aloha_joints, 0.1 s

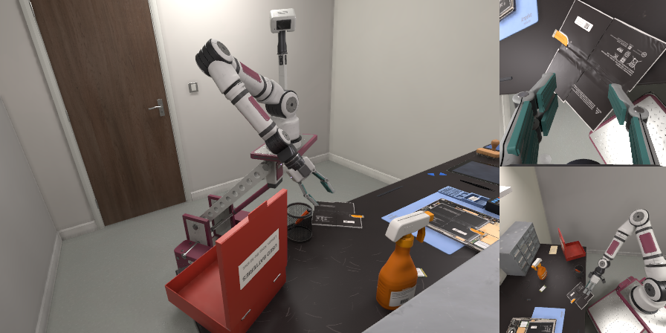R joints 113 54 48 140 -1 -2 -33, 457 -269 925, 59 13 -80, -55 -66 -51, 60. Torso joints 494. Camera 681 -1132 1413, -47 80 -38, 88 48 -8
[1.976, 0.951, 0.837, 2.452, -0.026, -0.037, -0.572, 0.50, 0.494]

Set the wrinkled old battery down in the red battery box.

[2.165, 1.082, 0.894, 2.432, -0.059, 0.065, -0.597, 0.50, 0.494]
